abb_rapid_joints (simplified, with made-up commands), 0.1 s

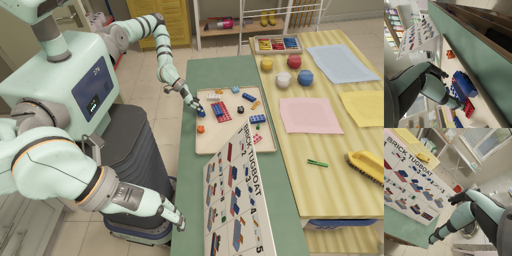R joints 17 129 -4 119 122 -55 49, 428 -361 353, -1 0 -100, 100 0 -1, 81, tips 13 -10 103, 18 89 104, 3 90 105. L joints 22 81 -61 140 2 -53 40, 365 252 59, 61 30 -73, -44 90 1, 47, tips 13 1 105, 13 -79 107, 5 -37 62. Torso joints 260. Base. Camera 570 -483 748, -23 64 -74, 97 22 -11
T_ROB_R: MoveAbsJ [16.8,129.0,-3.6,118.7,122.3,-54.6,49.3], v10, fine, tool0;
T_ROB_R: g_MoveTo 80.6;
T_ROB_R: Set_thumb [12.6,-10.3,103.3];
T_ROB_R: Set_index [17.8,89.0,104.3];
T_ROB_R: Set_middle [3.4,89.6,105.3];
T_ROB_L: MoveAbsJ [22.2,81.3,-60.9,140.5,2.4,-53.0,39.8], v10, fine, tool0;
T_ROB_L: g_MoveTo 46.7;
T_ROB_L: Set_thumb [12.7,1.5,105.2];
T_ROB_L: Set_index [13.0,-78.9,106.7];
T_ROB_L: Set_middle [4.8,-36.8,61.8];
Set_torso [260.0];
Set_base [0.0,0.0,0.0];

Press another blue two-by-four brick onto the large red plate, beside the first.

T_ROB_R: MoveAbsJ [16.4,129.0,-3.3,118.6,122.2,-54.6,49.3], v20, fine, tool0;
T_ROB_L: MoveAbsJ [18.0,79.2,-60.7,141.3,-5.4,-57.0,41.0], v200, fine, tool0;
T_ROB_L: g_MoveTo 26.3;
T_ROB_L: Set_thumb [12.7,-14.6,106.2];
T_ROB_L: Set_index [13.0,-67.0,108.7];
T_ROB_L: Set_middle [4.9,-36.8,58.9];
